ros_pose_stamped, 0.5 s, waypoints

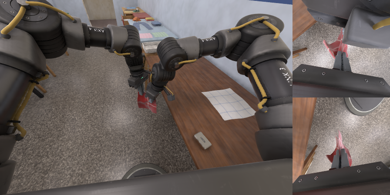R 476 -73 285, 14 16 -98, -76 65 0, 3. L 525 -20 304, -10 -12 -99, -76 65 0, 2. Base. Head -6 49. Camera 129 -8 712, 65 -7 -75, -10 -100 0
right_pose: {position: {x: 0.4755, y: -0.0731, z: 0.2852}, orientation: {x: -0.414, y: 0.904, z: 0.044, w: 0.096}}
right_gripper: {position: 0.0030}
left_pose: {position: {x: 0.5251, y: -0.0203, z: 0.3035}, orientation: {x: 0.416, y: -0.906, z: 0.032, w: 0.072}}
left_gripper: {position: 0.0024}
base: {forward: 0.0000, left: 0.0000, turn_left: 0.000}
head: {pan: -0.099, tilt: 0.851}

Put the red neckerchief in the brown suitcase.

right_pose: {position: {x: 0.4747, y: -0.0729, z: 0.2857}, orientation: {x: -0.415, y: 0.904, z: 0.044, w: 0.096}}
right_gripper: {position: 0.0012}
left_pose: {position: {x: 0.5244, y: -0.0199, z: 0.3043}, orientation: {x: 0.417, y: -0.906, z: 0.033, w: 0.071}}
left_gripper: {position: 0.0000}
base: {forward: -0.1526, left: -0.0050, turn_left: 0.070}
